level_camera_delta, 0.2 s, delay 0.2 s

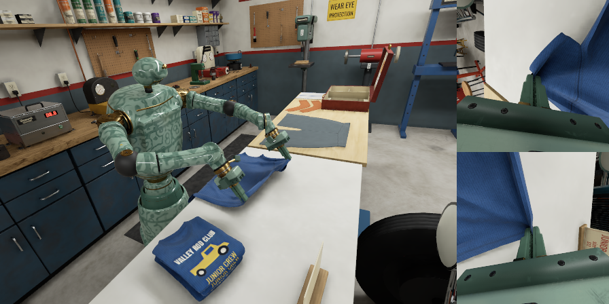R 12 560 708, 51 82 -27, 72 -58 -39, 3. L 243 548 978, 51 81 -29, -72 58 39, 3. Base. Camera 631, -4 45 89, 100 8 0

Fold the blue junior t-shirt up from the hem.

R500500500500500500497 L500499500500500500497 B502500500
